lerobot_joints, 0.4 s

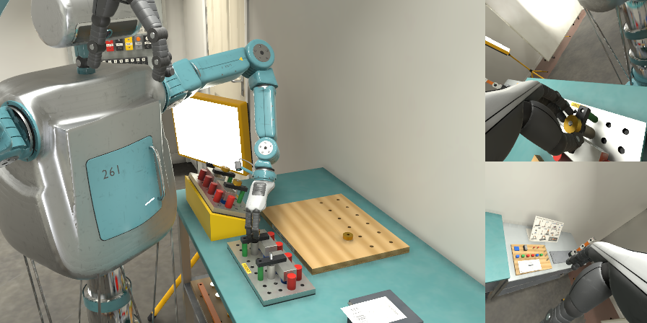R joints 126 40 -61 76 81 -115 34, 452 -280 661, 0 0 -100, 100 0 0, 96, tips 15 -12 123, 21 106 124, 4 106 125. L joints -51 110 -1 123 144 -8 -90, 270 306 92, 0 1 -100, -35 94 1, 32, tips 18 -23 124, 23 -70 125, 5 -69 125. Torso joints 438. Base. Camera 896 -704 767, -51 78 -37, 84 54 -2
{"right_j1.pos": 126.3, "right_j2.pos": 39.6, "right_j3.pos": -61.1, "right_j4.pos": 76.0, "right_j5.pos": 80.5, "right_j6.pos": -115.2, "right_j7.pos": 33.7, "right_grip.pos": 100, "right_thumb_x.pos": 15.0, "right_thumb_y.pos": -12.0, "right_thumb_z.pos": 123.1, "right_index_x.pos": 21.2, "right_index_y.pos": 105.6, "right_index_z.pos": 124.3, "right_middle_x.pos": 4.0, "right_middle_y.pos": 106.3, "right_middle_z.pos": 125.3, "left_j1.pos": -51.0, "left_j2.pos": 110.3, "left_j3.pos": -0.9, "left_j4.pos": 122.5, "left_j5.pos": 143.6, "left_j6.pos": -8.2, "left_j7.pos": -90.2, "left_grip.pos": 33, "left_thumb_x.pos": 17.5, "left_thumb_y.pos": -22.8, "left_thumb_z.pos": 123.8, "left_index_x.pos": 23.4, "left_index_y.pos": -70.0, "left_index_z.pos": 125.1, "left_middle_x.pos": 5.1, "left_middle_y.pos": -69.3, "left_middle_z.pos": 125.0, "t1.pos": 438.3, "forward.pos": 0.0, "left.pos": 0.0, "turn_left.pos": 0.0}

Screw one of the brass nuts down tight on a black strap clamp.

{"right_j1.pos": 125.8, "right_j2.pos": 39.9, "right_j3.pos": -61.1, "right_j4.pos": 76.8, "right_j5.pos": 80.5, "right_j6.pos": -114.9, "right_j7.pos": 34.1, "right_grip.pos": 100, "right_thumb_x.pos": 15.0, "right_thumb_y.pos": -12.0, "right_thumb_z.pos": 123.1, "right_index_x.pos": 21.2, "right_index_y.pos": 105.6, "right_index_z.pos": 124.3, "right_middle_x.pos": 4.0, "right_middle_y.pos": 106.3, "right_middle_z.pos": 125.3, "left_j1.pos": -52.8, "left_j2.pos": 111.9, "left_j3.pos": -8.1, "left_j4.pos": 133.7, "left_j5.pos": 152.2, "left_j6.pos": 27.5, "left_j7.pos": -73.1, "left_grip.pos": 32, "left_thumb_x.pos": 16.1, "left_thumb_y.pos": -23.7, "left_thumb_z.pos": 123.8, "left_index_x.pos": 23.9, "left_index_y.pos": -69.7, "left_index_z.pos": 125.1, "left_middle_x.pos": 6.1, "left_middle_y.pos": -70.7, "left_middle_z.pos": 124.7, "t1.pos": 441.3, "forward.pos": 0.1, "left.pos": -0.1, "turn_left.pos": 0.0}
